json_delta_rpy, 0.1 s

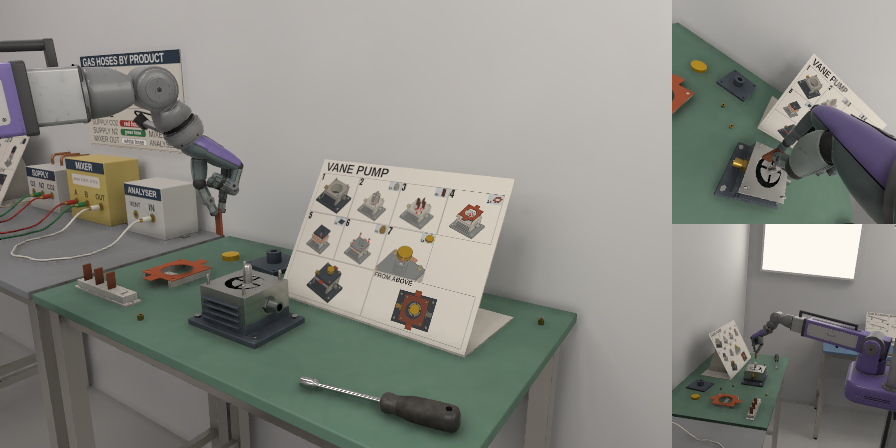R 674 -75 1031, -4 -2 -100, 100 -5 -4, 0, tips 16 42 122, 16 57 121, 7 33 71, -8 28 65, -17 31 56. Base. Camera 193 -888 1235, 67 70 -25, 72 -69 -1

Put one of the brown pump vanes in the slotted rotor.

{"arm": {"position": {"x": 3.7, "y": -6.9, "z": -13.3}, "rotation": {"roll": 0.3, "pitch": -0.2, "yaw": 1.6}}}
